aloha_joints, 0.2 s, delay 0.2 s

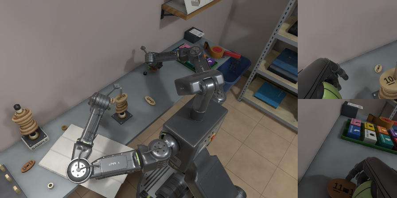R joints 101 39 -121 76 65 -85 149, 606 -395 40, 36 -7 -93, -19 -98 0, 27, tips 15 17 125, 15 75 125, 6 44 64, -10 41 57, -22 41 52. L joints 92 63 -71 123 77 -73 69, 457 171 198, 1 -35 -94, -100 0 -1, 36, tips 15 -12 124, 15 -82 125, 6 -43 74, -10 -40 66, -21 -40 59. Torso joints 293. Base. Camera -205 618 1123, 42 -52 -74, -73 -68 6
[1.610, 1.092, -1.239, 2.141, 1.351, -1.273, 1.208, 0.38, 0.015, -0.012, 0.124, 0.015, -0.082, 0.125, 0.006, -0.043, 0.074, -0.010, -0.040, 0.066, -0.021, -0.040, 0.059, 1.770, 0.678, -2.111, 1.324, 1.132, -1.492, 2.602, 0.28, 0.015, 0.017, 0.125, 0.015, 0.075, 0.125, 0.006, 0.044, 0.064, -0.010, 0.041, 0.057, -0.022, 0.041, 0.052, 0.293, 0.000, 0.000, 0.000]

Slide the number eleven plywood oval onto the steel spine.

[1.514, 1.284, -1.247, 2.050, 1.362, -1.188, 0.938, 0.30, 0.015, -0.018, 0.124, 0.015, -0.073, 0.125, 0.006, -0.043, 0.073, -0.010, -0.040, 0.065, -0.021, -0.040, 0.058, 1.932, 0.755, -2.068, 1.706, 1.082, -1.506, 2.482, 0.13, 0.016, 0.029, 0.122, 0.016, 0.064, 0.123, 0.006, 0.045, 0.063, -0.010, 0.044, 0.056, -0.022, 0.042, 0.050, 0.294, 0.000, 0.000, 0.000]
